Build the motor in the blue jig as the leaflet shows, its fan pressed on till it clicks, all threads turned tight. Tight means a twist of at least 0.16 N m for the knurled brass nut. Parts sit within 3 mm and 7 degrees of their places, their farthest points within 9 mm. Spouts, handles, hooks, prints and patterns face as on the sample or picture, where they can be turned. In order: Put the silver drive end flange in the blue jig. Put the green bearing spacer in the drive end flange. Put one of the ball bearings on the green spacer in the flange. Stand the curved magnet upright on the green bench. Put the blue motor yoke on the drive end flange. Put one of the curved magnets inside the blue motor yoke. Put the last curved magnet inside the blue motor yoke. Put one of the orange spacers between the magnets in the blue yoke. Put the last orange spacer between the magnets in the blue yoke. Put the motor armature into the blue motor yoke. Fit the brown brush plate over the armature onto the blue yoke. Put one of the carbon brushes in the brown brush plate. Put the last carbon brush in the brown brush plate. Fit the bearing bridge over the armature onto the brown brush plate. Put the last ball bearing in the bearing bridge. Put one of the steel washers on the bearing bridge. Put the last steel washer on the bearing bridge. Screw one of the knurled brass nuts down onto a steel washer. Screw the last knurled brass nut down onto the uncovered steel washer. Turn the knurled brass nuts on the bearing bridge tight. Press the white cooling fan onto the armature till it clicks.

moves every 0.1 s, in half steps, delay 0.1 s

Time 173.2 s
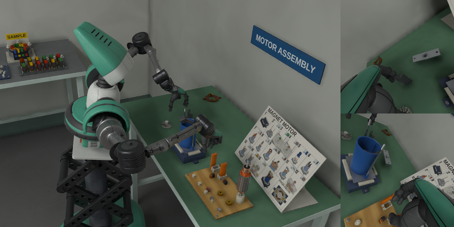C533 R552748567500600499550500587024t515527624i523567626m506567626r490540566l479539559e475702493 L520751654499600500418499443076t516499625i524408626m506408625r490460566l478461559e469690718

L551532553500502500500t499490500i500511500m500512500
L557534560t500491500i500511500m500512500
L554534557t500491500i500511500m500512500
L544530546t500491500i500512500m500512500
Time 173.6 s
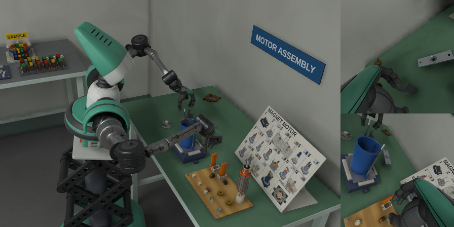C533 R552748567500600499550501587024t515527624i523567626m506567626r490540566l479539559e475703493 L532757665498600500417499444049t515487625i524422626m506424625r490460566l478461559e466696723

L526526528500500498500t500490500i500506500m501505500
L510522510t500489500i500507500m501505500
L502512502t500495499i500505499m500504499
Lt502483495i499513497m499511497r500499498l501500498
